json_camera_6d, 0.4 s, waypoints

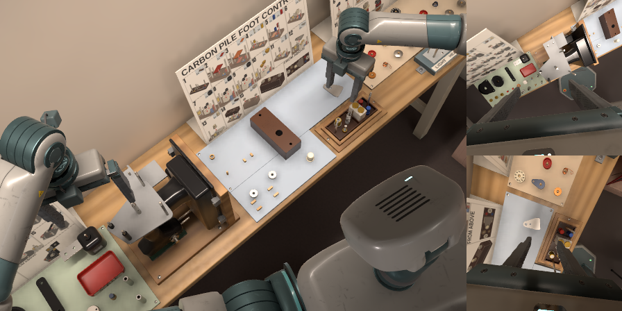R 303 -183 1377, 9 44 89, 77 54 -35, 68. L -263 99 938, 9 44 90, 94 -34 7, 128. Base. Camera 1260, -9 -44 -90
{"right": {"position": [0.303, -0.183, 1.377], "rotation": [0.635, -0.715, 0.293, 0.767, 0.540, -0.345], "gripper": 0.068}, "left": {"position": [-0.263, 0.099, 0.938], "rotation": [-0.332, -0.835, 0.440, 0.939, -0.336, 0.071], "gripper": 0.128}, "base": [0.000, 0.000, 0.000]}

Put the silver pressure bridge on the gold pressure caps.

{"right": {"position": [0.292, -0.212, 1.448], "rotation": [0.499, -0.798, 0.337, 0.862, 0.417, -0.287], "gripper": 0.068}, "left": {"position": [-0.263, 0.099, 0.938], "rotation": [-0.332, -0.835, 0.440, 0.939, -0.335, 0.072], "gripper": 0.128}, "base": [0.000, 0.000, 0.000]}
